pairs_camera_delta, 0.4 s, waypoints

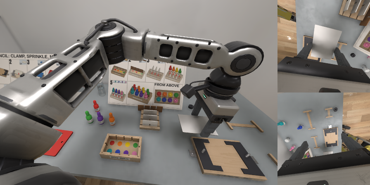R 428 -5 235, 0 81 58, -2 58 -81, 110. L 202 99 331, -1 82 58, 10 -57 81, 73. Base. Head 29 35. Camera 398, 0 -82 -58

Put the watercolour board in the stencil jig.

L: position x=+78 y=+61 z=-5 rotation rx=+0.1 ry=+0.2 rz=-0.3 grip=-10 | base forward=+0 left=+0 turn_left=+0.0
